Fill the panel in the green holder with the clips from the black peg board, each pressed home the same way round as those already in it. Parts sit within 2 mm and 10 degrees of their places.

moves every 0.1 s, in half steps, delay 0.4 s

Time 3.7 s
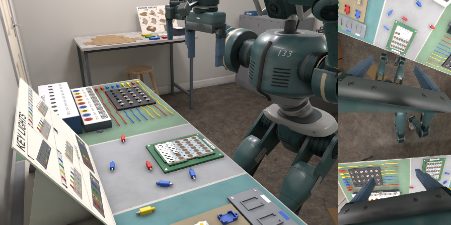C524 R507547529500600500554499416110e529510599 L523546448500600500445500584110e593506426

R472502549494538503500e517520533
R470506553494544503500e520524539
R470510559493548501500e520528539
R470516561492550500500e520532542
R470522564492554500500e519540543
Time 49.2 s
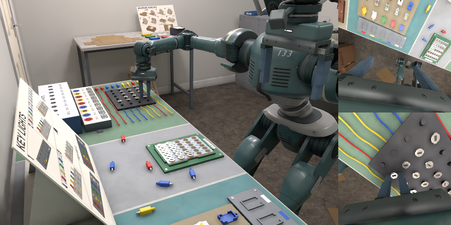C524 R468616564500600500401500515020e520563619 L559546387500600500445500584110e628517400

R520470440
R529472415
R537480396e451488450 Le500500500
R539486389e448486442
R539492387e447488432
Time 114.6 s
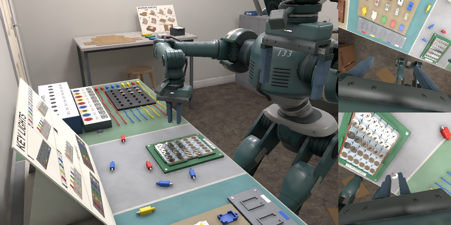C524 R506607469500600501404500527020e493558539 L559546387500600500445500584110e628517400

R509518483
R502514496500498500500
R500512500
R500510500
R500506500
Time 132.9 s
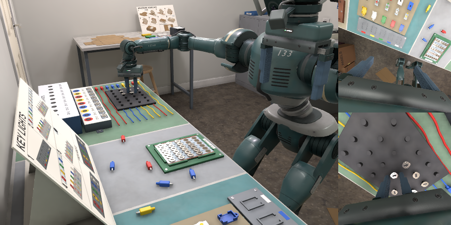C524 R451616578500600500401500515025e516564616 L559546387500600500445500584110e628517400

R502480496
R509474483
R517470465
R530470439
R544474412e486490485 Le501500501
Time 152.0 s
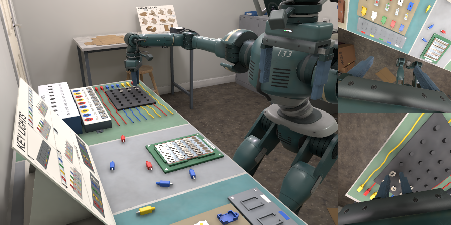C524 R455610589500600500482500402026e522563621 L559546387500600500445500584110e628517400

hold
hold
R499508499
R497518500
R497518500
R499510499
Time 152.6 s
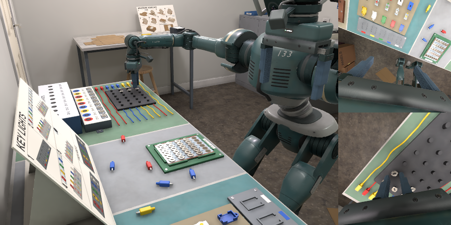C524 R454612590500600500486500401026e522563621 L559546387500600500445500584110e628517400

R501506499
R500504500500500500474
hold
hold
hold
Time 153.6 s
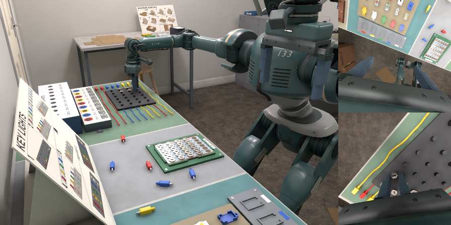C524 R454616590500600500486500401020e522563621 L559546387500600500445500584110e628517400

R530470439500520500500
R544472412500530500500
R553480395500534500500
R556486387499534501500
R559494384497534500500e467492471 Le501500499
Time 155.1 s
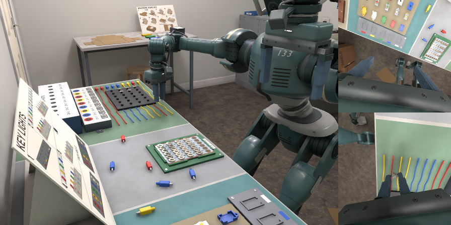C524 R488605523500600501424500435020e502561598 L559546387500600500445500584110e628517400

R557500383497534500500e488488377
R557502386499536499500e499488377
R560502383500536500500e511490372
R560508383499536501500e522494375
R557512386499534501500
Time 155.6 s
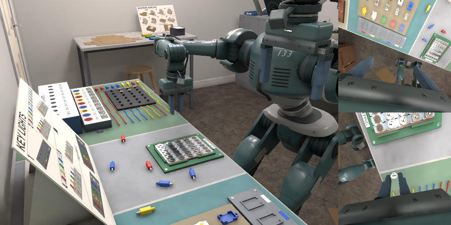C524 R506605487500600500406500466020e491558560 L559546387500600500445500584110e628517400

R551516394497534500500
R545520408497532500500
R532520434499526501500
R517520462499518501500
R506518483497510500500
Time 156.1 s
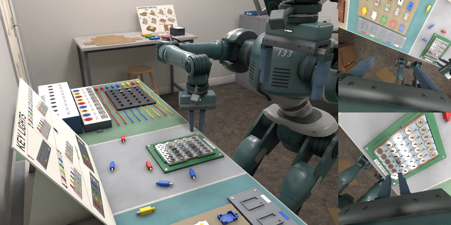C524 R523608456500600501400500500020e498557526 L559546387500600500445500584110e628517400

R500516494
R497512500
R499510501
hold
hold
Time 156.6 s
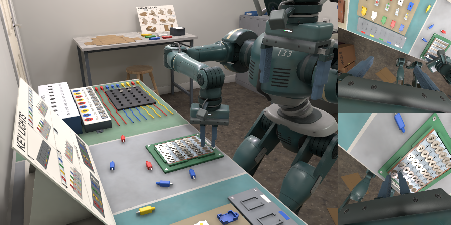C524 R528613446500600500401500514020e503559517 L559546387500600500445500584110e628517400

hold
R500504500
R501508499
R501508499
R500506500
hold
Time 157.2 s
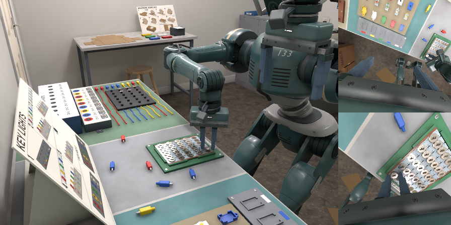C524 R527614446500600500401500514020e503560517 L559546387500600500445500584110e628517400

R500502500500500500510
R500502500500500500504
hold
R500496500
R500490500
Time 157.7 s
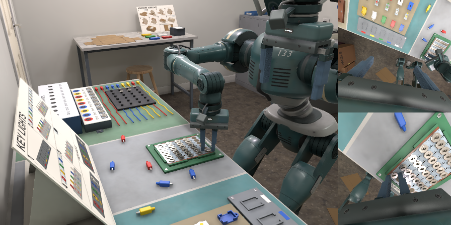C524 R528616446500600500401500514021e503561517 L559546387500600500445500584110e628517400

R500490500
hold
R500498500
R500498500500500500487
hold
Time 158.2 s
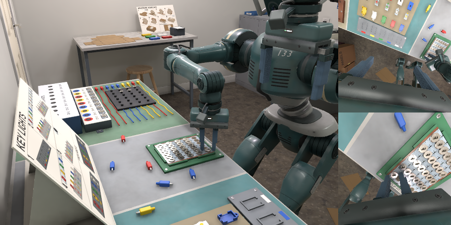C524 R528615446500600500401500514024e503560517 L559546387500600500445500584110e628517400

hold
hold
R500504500
R500510500
R500518500
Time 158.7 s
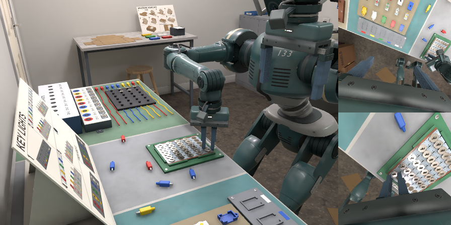C524 R528614446500600500401500514011e503560517 L559546387500600500445500584110e628517400

R500524500
R500528500
R500528500
hold
hold
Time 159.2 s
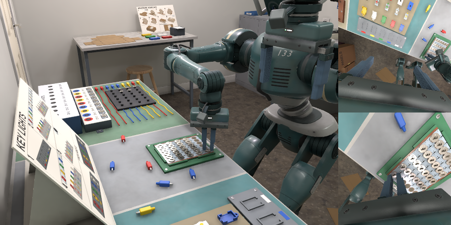C524 R528615446500600499401500514011e503560517 L559546387500600500445500584110e628517400

R500504500
R498484504503498500515
R491470517
R482464533500496500500
R464468558500492500500
R449472583500488500500
R442480602500488500500
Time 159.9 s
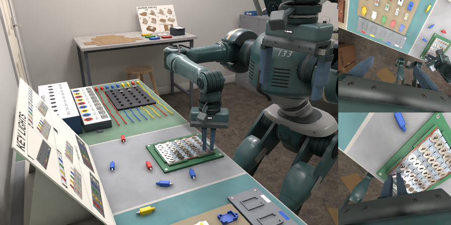C524 R527613447500600500401500513018e502559518 L559546387500600500445500583110e628517400

R437486611501488499500
R434492614501486499500
R434498614501486499500
R434502614503486500500
R434502614501486501500
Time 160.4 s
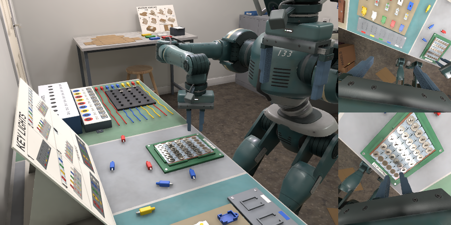C524 R515606468500600499400500505026e492557543 L559546387500600500445500584110e628517400

R434500614500488500500
R433500615501488499500e529504613
R434500614503486500500e535500599
R436500613503486500500e541502593
R434500614501486501500
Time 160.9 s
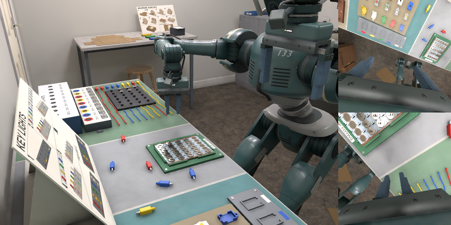C524 R499605496500600499400500492026e492559571 L559546387500600500445500584110e628517400

R434500614500486500500
R436500613501486499500
R434500614503486500500
R436502610501486501500
R434502614500488500500
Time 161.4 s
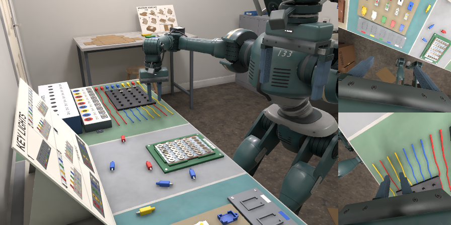C524 R478605531500600499402500478026e505561603 L559546387500600500445500584110e628517400

R434506614501488499500
R437510609503486500500
R440514603501486501500
R449516589500486500500
R463518563501490501500
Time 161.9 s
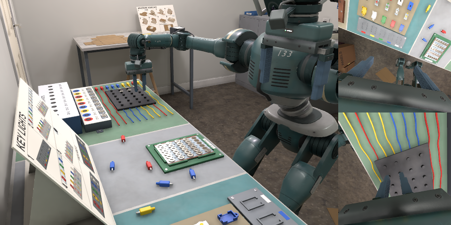C524 R462605560500600499405500468026e513562613 L559546387500600500445500584110e628517400

R478518535501492501500
R490514515
R497512503
hold
hold
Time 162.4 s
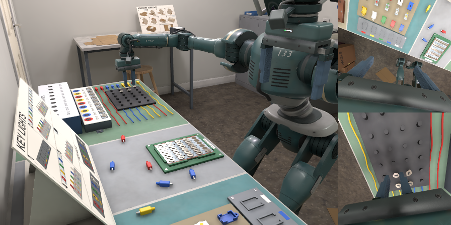C524 R447610586500600500410500456026e515563615 L559546387500600500445500584110e628517400

hold
R497510500
R497520500
R499518499
R500510500
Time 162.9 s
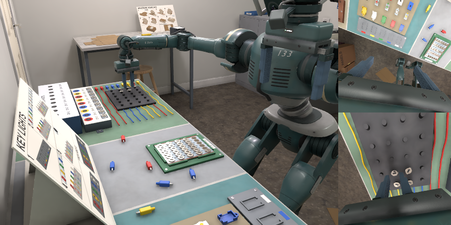C524 R446612587500600500411500455026e515563615 L559546387500600500445500584110e628517400

R500506500
R500504500500500500474
hold
hold
hold
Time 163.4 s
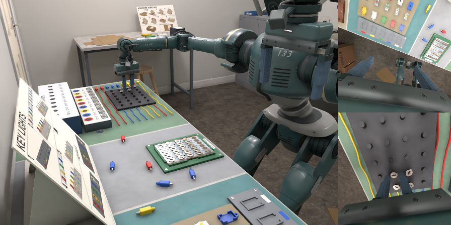C524 R446615587500600500411500455026e515564615 L559546387500600500445500584110e628517400

R500498500
R500490500
R502482496
R508474485500502500500
R518470469500504500500
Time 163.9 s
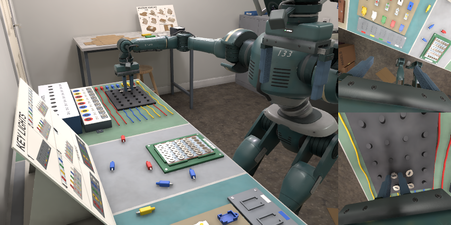C524 R446616587500600500411500455020e515564615 L559546387500600500445500584110e628517400

R534470443500508500500
R548472417500512500500
R557478400500514500500e495492491
R563486391500514500500e488492484
R564494390499512499500e481496477
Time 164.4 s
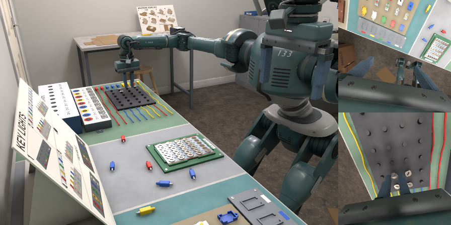C524 R448610583500600500410500457020e515563615 L559546387500600500445500584110e628517400

R564500387499512499500e473494468
R563500389499514499500
R563500389497514500500
R561500390499514501500
R564500390500514500500
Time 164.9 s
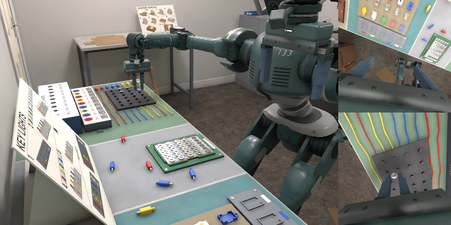C524 R465605554500600501405500469020e511561610 L559546387500600500445500583110e628517400

R564500390499514499500
R563500389497514500500
R563500389497514500500e463488406
R564500390500514500500e468488396
R563500391500514500500e476488388
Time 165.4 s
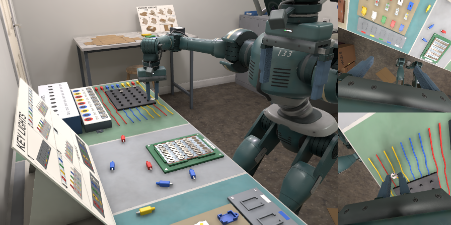C524 R481605526500600501402500480020e501560597 L559546387500600500445500584110e628517400

R563502389497514500500
R563500389497514500500
R563500391500514500500
R564508390500514500500
R564514393497512500500
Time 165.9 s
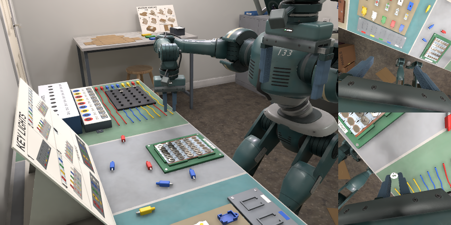C524 R501606492500600501400500494020e491557563 L559546387500600500445500584110e628517400

R560518400497512500500
R549520412499512501500
R534520437499510501500
R521520464497506500500
R508518485
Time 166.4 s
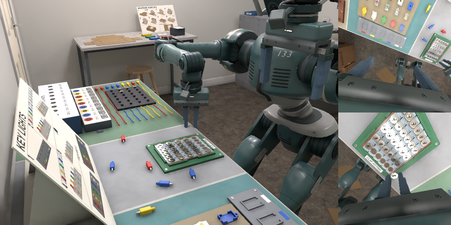C524 R519607462500600501400500507020e496558530 L559546387500600500445500584110e628517400

R502516496500500500500
R499512501
R499510501
hold
hold
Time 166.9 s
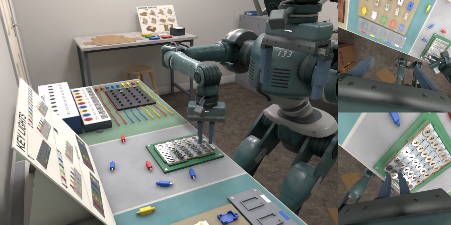C524 R526613450500600500401500514020e501560521 L559546387500600500445500584110e628517400

hold
R500504500500502500500
R500508500
R500508500
R500506500
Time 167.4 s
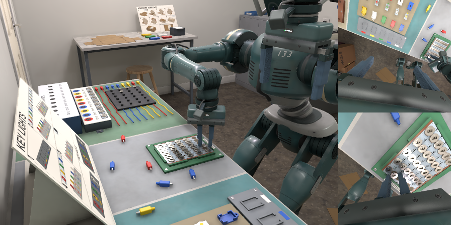C524 R526614450500600500401500514020e500561521 L559546387500600500445500584110e628517400

R500504500
R500502500500500500510
R500502500500500500504
hold
hold
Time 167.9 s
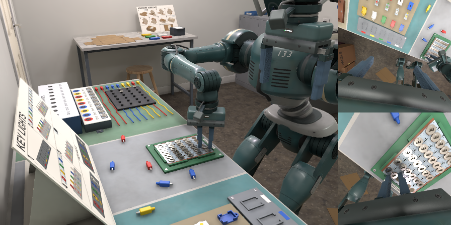C524 R526616450500600500401500515020e500561521 L559546387500600500445500584110e628517400

hold
R497496500
R497490500
R500490500
hold
hold
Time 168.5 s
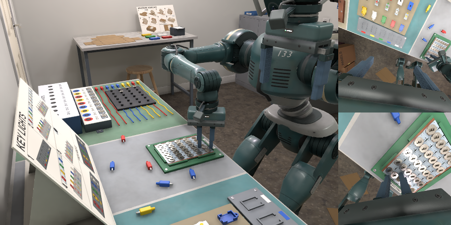C524 R526616450500600500401500515024e500561521 L559546387500600500445500584110e628517400

R500498500500500500487
hold
R500500500
hold
R500502500
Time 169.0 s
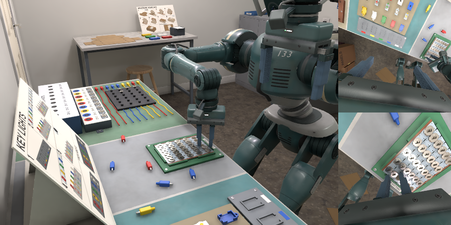C524 R526614450500600500401500515024e500561521 L559546387500600500445500584110e628517400

R500508500
R500514500
R500520500
R500526500
R500528500
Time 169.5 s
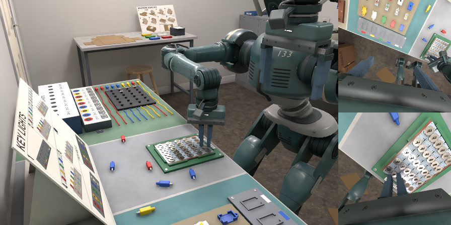C524 R526615450500600500401500515011e500561521 L559546387500600500445500584110e628517400

hold
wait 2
R500506500
R497484503503502500515
R491470514500506500500
R481464532500512500500
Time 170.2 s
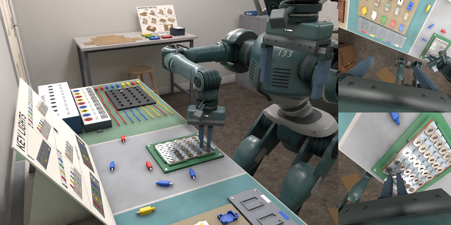C524 R526615450500600499401500515011e500561521 L560546387500600500445500584110e628517400

R463468557500520500500
R447474578500528500500
R436480596500532500500e469484601
R432484603500534500500
R432492606501534499500
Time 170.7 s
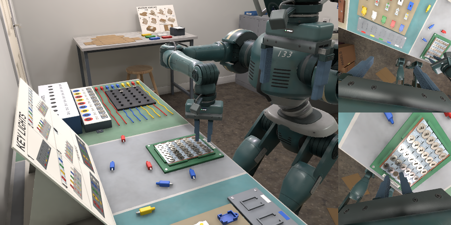C524 R523610454500600500402500520026e499559524 L559546387500600500445500584110e628517400

R432500606501534499500
R430502607500536500500
R430500607501536501500
R430500607503534500500
R430500604501534499500
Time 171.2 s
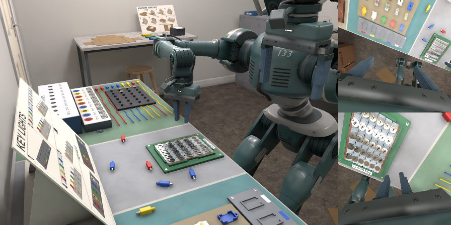C524 R504605482500600500414500551026e491557559 L559546387500600500445500584110e628517400

R429500605500534500500
R432500606501534501500e536498585
R432500606501534501500
R430500607500534500500
R430502607501534499500
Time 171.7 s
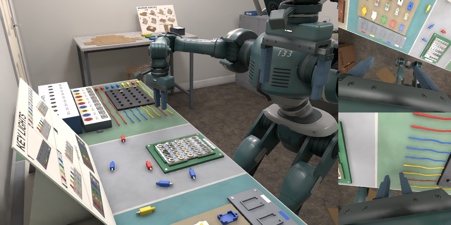C524 R485605512500600499436501577026e497559588 L559546387500600500445500584110e628517400

R430500604503534500500
R430500604501534501500
R433502604501534501500
R433506604500534500500
R432510603500534500500
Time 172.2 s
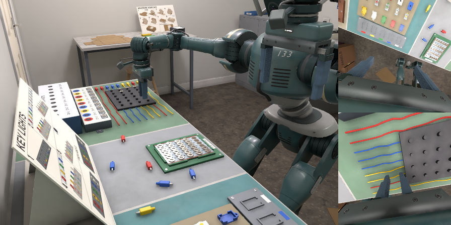C524 R465605541501600500464500593026e506560605 L559546387500600500445500584110e628517400

R438514594501534501500
R444516583501532501500
R460516560501524501500e496496493
R478516532501516501500
R488514511501510501500
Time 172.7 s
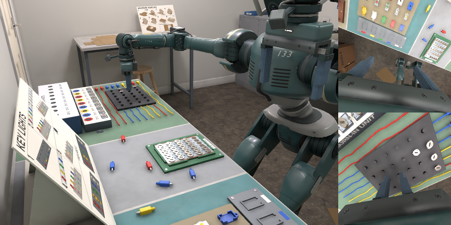C524 R448607567501600499493501600026e510562609 L559546387500600500445500584110e628517400

R497512503
R500506500
R500502500
hold
hold
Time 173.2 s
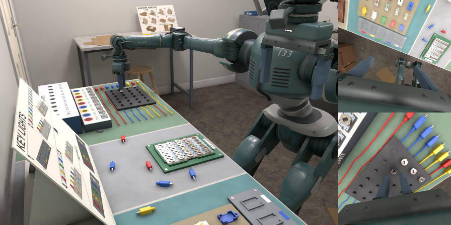C524 R439611581500600500515500599026e509562608 L559546387500600500445500584110e628517400

R499512499
R499522499
R500520500
R500512500
R500506500
R500504500500498500474
